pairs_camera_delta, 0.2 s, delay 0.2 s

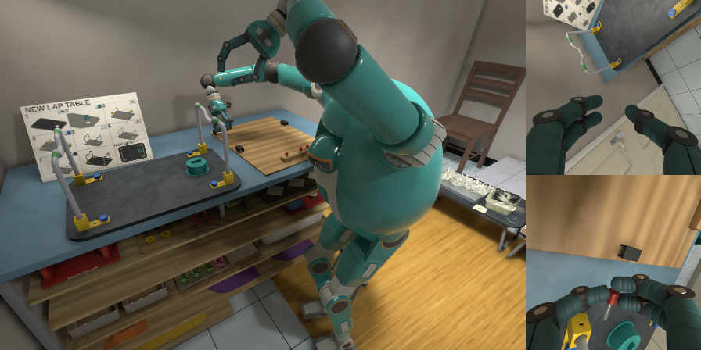R -173 -198 1294, 30 94 15, 72 -12 -69, 4, tips 0 -13 130, 12 6 130, -12 11 131. L -83 -254 700, -74 63 23, 67 71 20, 27, tips 0 23 145, 12 -21 147, -12 -21 147. Base. Camera 1466, -1 -84 -54

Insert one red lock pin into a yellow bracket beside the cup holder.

R: position x=-28 y=+45 z=+9 rotation rx=+0.0 ry=+1.2 rz=-0.4 grip=-4 thumb thumb_x=+0 thumb_y=+3 thumb_z=-3 index index_x=+0 index_y=+1 index_z=+0 middle middle_x=+0 middle_y=-5 middle_z=-3 | L: position x=-1 y=+0 z=+0 index index_x=+0 index_y=+0 index_z=+0 middle middle_x=+0 middle_y=+0 middle_z=+0 | base forward=+0 left=+0 turn_left=+0.0
